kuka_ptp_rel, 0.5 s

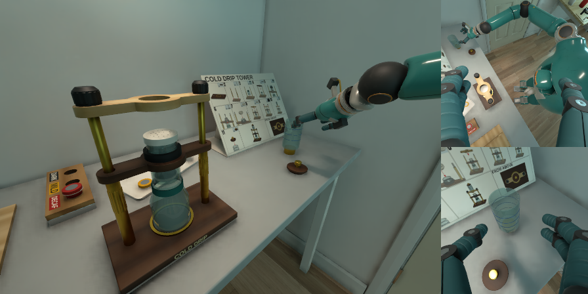R joints 62 67 -61 86 29 -39 156, 686 -370 889, 81 -6 -58, -6 -100 1, 79, tips 0 -49 145, 12 48 146, -12 47 147. L joints 112 55 -29 77 -49 107 -101, 380 85 1381, -16 -67 -72, -98 5 17, 126, tips 0 75 145, 12 -74 147, -12 -74 147. Torso joints 468. Base. Head -9 24. Camera 199 -14 1052, 90 -14 -41, -15 -99 0

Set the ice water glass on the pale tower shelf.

R: PTP_REL {A1 0.06, A2 -7.32, A3 3.14, A4 -8.22, A5 -0.16, A6 0.31, A7 -4.50}
R: GRIP(79.6)
L: PTP_REL {A1 0.05, A2 0.01, A3 0.01, A4 0.01, A5 0.00, A6 0.01, A7 0.03}
